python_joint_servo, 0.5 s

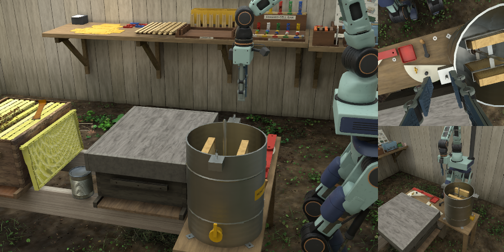R joints -23 14 -12 113 3 53 11, 437 92 466, -1 -1 -100, 1 100 -1, 35. Torso joints 373. Base. Camera 232 1605 1000, 24 -88 -40, -97 -25 -2
arm.servo_j([-0.403, 0.246, -0.201, 1.976, 0.051, 0.933, 0.187])
arm.gripper.move(0.035)
torso.move(0.373)
base.move(0.000, 0.000, 0.000)

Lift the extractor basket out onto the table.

arm.servo_j([-0.559, 0.375, -0.118, 1.730, 0.056, 1.043, 0.430])
arm.gripper.move(0.032)
